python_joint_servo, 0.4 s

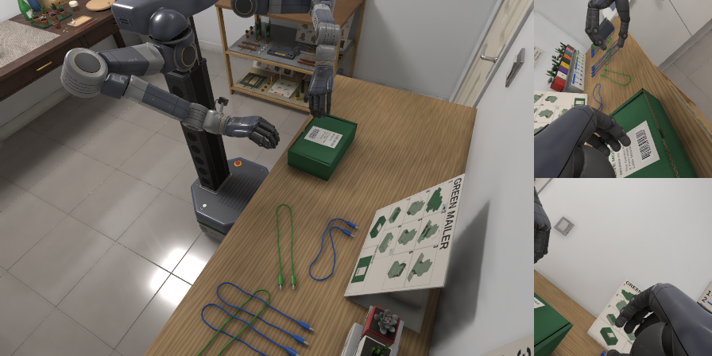R joints 93 103 -130 127 114 37 -29, 454 -286 179, 69 15 -71, 69 15 71, 27, tips 15 26 125, 21 68 125, 5 68 125, -12 68 122, -27 71 109. L joints 25 84 -84 86 92 -55 -28, 508 -42 146, 18 -3 -98, -11 99 -5, 40, tips 14 -19 125, 22 -72 126, 4 -75 127, -13 -75 122, -28 -75 111. Torso joints 630. Base. Camera 803 -881 848, -34 54 -77, 88 48 -5
right.servo_j([1.617, 1.804, -2.262, 2.220, 1.996, 0.652, -0.509])
right.gripper.move(0.027)
right.move_thumb(0.015, 0.026, 0.125)
right.move_index(0.021, 0.068, 0.125)
right.move_middle(0.005, 0.068, 0.125)
right.move_ring(-0.012, 0.068, 0.122)
right.move_little(-0.027, 0.071, 0.109)
left.servo_j([0.430, 1.467, -1.472, 1.506, 1.605, -0.952, -0.494])
left.gripper.move(0.040)
left.move_thumb(0.014, -0.019, 0.125)
left.move_index(0.022, -0.072, 0.126)
left.move_middle(0.004, -0.075, 0.127)
left.move_ring(-0.013, -0.075, 0.122)
left.move_little(-0.028, -0.075, 0.111)
torso.move(0.630)
base.move(0.000, 0.000, 0.000)

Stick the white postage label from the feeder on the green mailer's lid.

right.servo_j([1.617, 1.803, -2.263, 2.219, 1.996, 0.652, -0.509])
right.move_thumb(0.015, 0.025, 0.125)
right.move_index(0.021, 0.068, 0.126)
right.move_middle(0.005, 0.067, 0.125)
right.move_little(-0.027, 0.070, 0.109)
left.servo_j([0.760, 1.481, -1.441, 1.757, 1.580, -0.936, -0.234])
left.gripper.move(0.053)
left.move_thumb(0.015, -0.013, 0.125)
left.move_index(0.021, -0.081, 0.125)
left.move_middle(0.004, -0.081, 0.125)
left.move_ring(-0.013, -0.081, 0.122)
left.move_little(-0.027, -0.083, 0.109)
